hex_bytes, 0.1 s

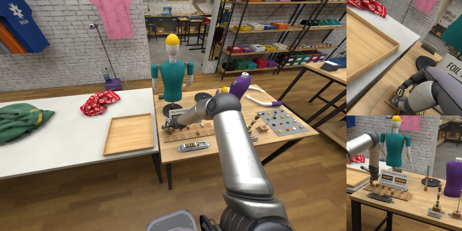R -48 622 478, -33 94 -7, -20 0 98, 7, tips 13 25 105, 13 52 106, 5 37 59, -8 34 53. Camera 661, 0 72 70, 100 0 0

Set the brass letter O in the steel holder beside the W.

7BA7A473A800800800FFF8008008008008008008018017ED8008007F4
